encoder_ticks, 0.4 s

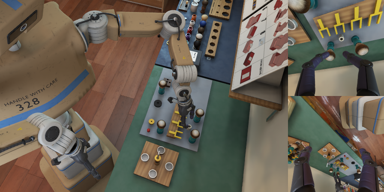R joints 115 1 -109 107 -54 11 34, 325 1 273, 6 21 -98, -97 25 0, 126, tips 0 -74 146, 0 74 147. L joints 84 63 -108 96 -55 -20 47, 427 463 128, 31 11 -94, -31 95 1, 35, tips 0 26 145, 0 -26 146. Torso joints 613. Base. Camera 661 -63 1151, -39 38 -84, 66 75 2
3358,2056,806,3268,1437,2175,2431,126,0,-74,146,0,74,147,3002,2764,825,3138,1425,1817,2586,35,0,26,145,0,-26,146,613,0,0,2048

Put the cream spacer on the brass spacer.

3357,2057,805,3268,1437,2175,2430,126,0,-74,146,0,74,147,2894,2750,813,3043,1563,1799,2570,35,0,25,145,0,-25,146,613,0,0,2048
